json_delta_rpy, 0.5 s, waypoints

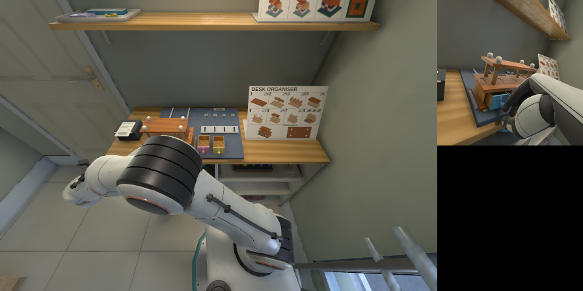R 468 435 53, 52 -6 -85, 52 -77 37, 9, tips 21 51 176, 34 82 178, 9 81 178, -14 58 93, -30 55 84. Base. Camera 17 149 655, 64 -8 -77, -12 -99 0

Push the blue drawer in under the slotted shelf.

{"arm": {"position": {"x": 31.9, "y": -3.8, "z": 0.2}, "rotation": {"roll": 0.0, "pitch": -0.1, "yaw": -0.1}, "grip": 0.07, "thumb": {"thumb_x": -0.1, "thumb_y": 0.0, "thumb_z": 0.0}, "index": {"index_x": 0.0, "index_y": 0.3, "index_z": 0.1}, "middle": {"middle_x": 0.0, "middle_y": 0.1, "middle_z": 0.0}, "ring": {"ring_x": 0.0, "ring_y": -0.5, "ring_z": 1.1}, "little": {"little_x": 0.1, "little_y": 0.0, "little_z": 0.4}}, "base": {"forward": 0.0, "left": 0.1, "turn_left": 0.0}}
